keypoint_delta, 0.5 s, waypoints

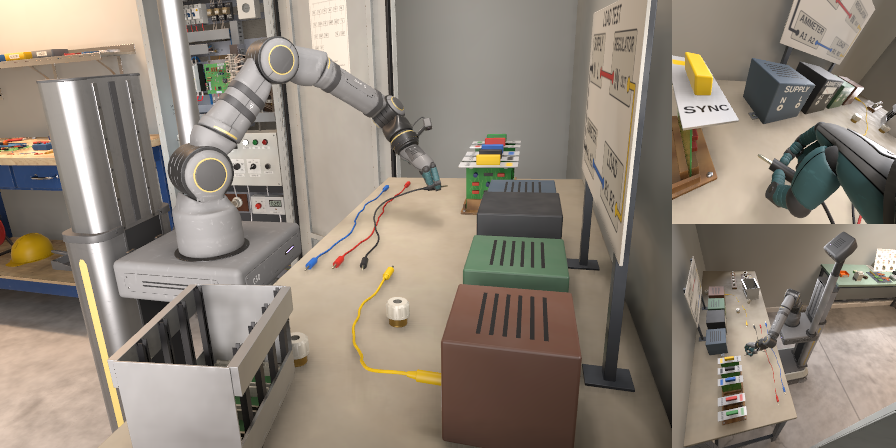R 206 302 1137, 35 94 6, 15 0 -99, 2, tips 15 28 90, 15 47 92, 6 38 52. Base. Camera 372, -2 31 95, 100 7 0

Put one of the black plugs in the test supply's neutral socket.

R502518411502502454483502465t502511495i502489494m500500500 B500500500
